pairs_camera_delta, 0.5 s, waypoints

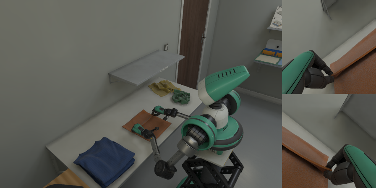R 110 188 1852, -48 50 72, -67 -74 6, 0, tips 14 39 124, 17 51 126, 7 45 63, -10 43 56, -22 42 51. L -51 305 1666, -41 44 80, 56 81 -16, 0, tips 13 -40 125, 16 -53 126, 6 -45 63, -10 -43 56, -22 -41 51. Base. Camera 1170, -2 -85 -53

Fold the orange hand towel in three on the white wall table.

R: position x=+0 y=-2 z=-2 grip=+8 thumb thumb_x=+1 thumb_y=-11 thumb_z=+1 index index_x=-2 index_y=+15 index_z=+0 middle middle_x=+0 middle_y=-1 middle_z=+11 ring ring_x=+0 ring_y=-1 ring_z=+6 little little_x=+0 little_y=-2 little_z=+6 | L: position x=+1 y=-2 z=-1 grip=+7 thumb thumb_x=+2 thumb_y=+12 thumb_z=-1 index index_x=-1 index_y=-12 index_z=-1 middle middle_x=+0 middle_y=+0 middle_z=+8 ring ring_x=+0 ring_y=+3 ring_z=+6 little little_x=+0 little_y=+2 little_z=+5 | base forward=+0 left=+0 turn_left=+0.0
